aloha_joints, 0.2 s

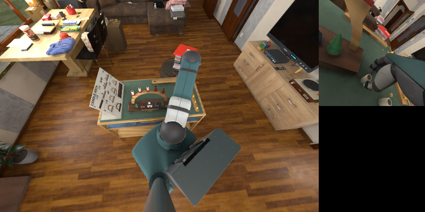R joints 56 65 130 -52 0, 285 -307 809, 0 0 -100, 56 -83 0, 27, tips 15 26 125, 24 68 125, 7 68 125. Torso joints 775. Base. Camera -9 131 1709, 38 -31 -87, -63 -77 0
[0.978, 1.128, 2.275, -0.905, 0.003, 0.28, 0.015, 0.026, 0.125, 0.024, 0.068, 0.125, 0.007, 0.068, 0.125, 0.775, 0.000, 0.000, 0.000]

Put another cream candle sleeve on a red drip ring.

[0.978, 1.164, 2.251, -0.919, 0.003, 0.28, 0.015, 0.026, 0.125, 0.024, 0.068, 0.125, 0.007, 0.068, 0.125, 0.775, 0.000, 0.000, 0.000]
